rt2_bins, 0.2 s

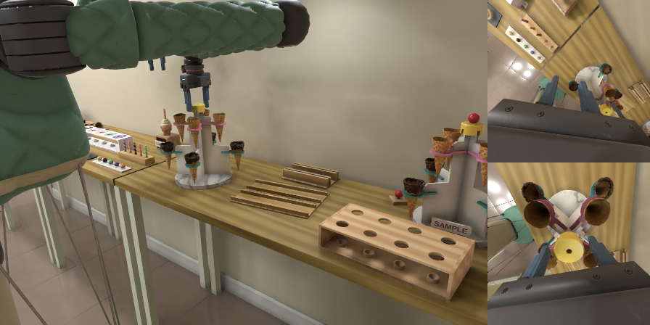R 673 149 292, 0 0 -100, 100 9 0, 73. L 672 413 424, -1 0 -100, 64 -77 -1, 39. Base. Camera -132 -1004 555, 62 71 -33, 74 -67 -4

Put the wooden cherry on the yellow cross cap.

0 129 127 142 128 128 128 85 128 128 128 128 128 128 165 128 128 128
